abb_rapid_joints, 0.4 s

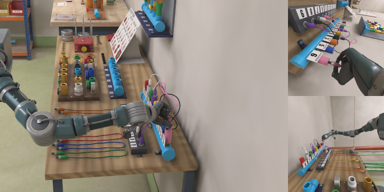R joints 56 48 -39 64 107 -50 -123, 745 -312 163, 86 0 -50, 1 100 2, 1, tips 17 36 105, 18 58 107, 7 45 63, -10 43 56, -22 42 51. Torso joints 647. Base. Camera 369 -1564 915, 18 88 -44, 98 -18 5
MoveAbsJ [56.0,48.2,-38.7,63.6,107.0,-50.4,-122.8], vmax, fine, tool0;
g_MoveTo 0.7;
Set_thumb [17.4,35.8,105.4];
Set_index [18.4,57.9,107.1];
Set_middle [6.7,45.2,62.5];
Set_ring [-9.8,43.3,55.6];
Set_little [-22.1,41.8,51.1];
Set_torso [646.9];
Set_base [0.0,0.0,0.0];

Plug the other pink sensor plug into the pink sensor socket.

MoveAbsJ [56.5,47.1,-38.8,62.1,106.7,-50.6,-123.5], vmax, fine, tool0;
g_MoveTo 0.0;
Set_thumb [20.4,60.8,87.4];
Set_index [24.6,32.2,86.7];
Set_middle [6.7,44.5,62.7];
Set_ring [-9.9,42.8,55.7];
Set_little [-21.6,41.4,51.3];
